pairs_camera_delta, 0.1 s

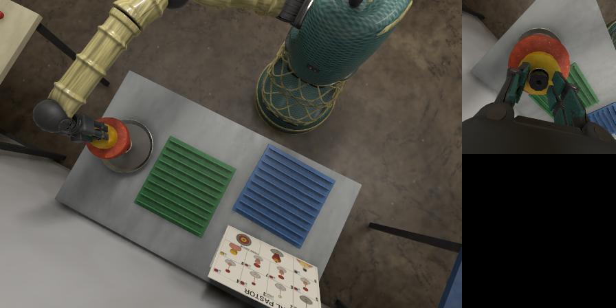R -470 -71 952, 1 13 99, 99 -13 1, 45. Base. Camera 1229, -1 -13 -99

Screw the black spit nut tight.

position x=-1 y=+0 z=+1 rotation rx=-0.3 ry=-3.4 rz=-26.3 | base forward=+0 left=+0 turn_left=+0.0
